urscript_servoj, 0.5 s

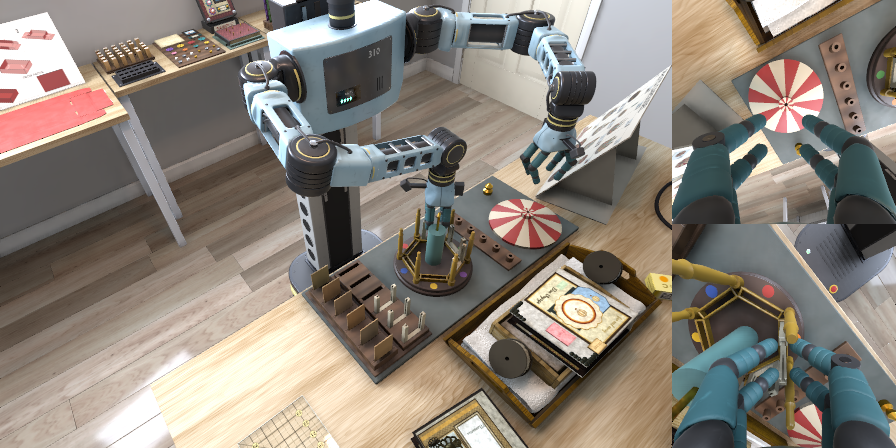R joints 83 14 -99 97 -99 81 125, 406 17 100, 2 -2 -100, -76 65 -3, 11, tips 18 -14 131, 19 14 131, -19 14 131, -19 -14 131. L joints 84 56 -84 98 -93 92 -72, 495 270 187, 0 0 -100, -40 -92 0, 36, tips 19 26 131, 19 -26 131, -19 -26 131, -19 26 131. Torso joints 685. Base. Camera 932 -556 870, -62 34 -71, 54 84 -7
servoj([1.4559, 0.2393, -1.7318, 1.6900, -1.7309, 1.4149, 2.1820]) # right
rq_move(229) # right
set_thumb([0.018, -0.014, 0.131]) # right
set_index([0.019, 0.014, 0.131]) # right
set_middle([-0.019, 0.014, 0.131]) # right
set_ring([-0.019, -0.014, 0.131]) # right
servoj([1.4745, 0.9829, -1.4612, 1.7078, -1.6229, 1.6041, -1.2570]) # left
rq_move(172) # left
set_thumb([0.019, 0.026, 0.131]) # left
set_index([0.019, -0.026, 0.131]) # left
set_middle([-0.019, -0.026, 0.131]) # left
set_ring([-0.019, 0.026, 0.131]) # left
set_torso([0.685])
set_base([0.000, 0.000, 0.0000])

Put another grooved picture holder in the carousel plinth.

servoj([1.5876, 0.3005, -1.6125, 1.7721, -1.5887, 1.5467, 2.1435]) # right
set_ring([-0.019, -0.013, 0.131]) # right
rq_move(173) # left
set_middle([-0.019, -0.027, 0.131]) # left
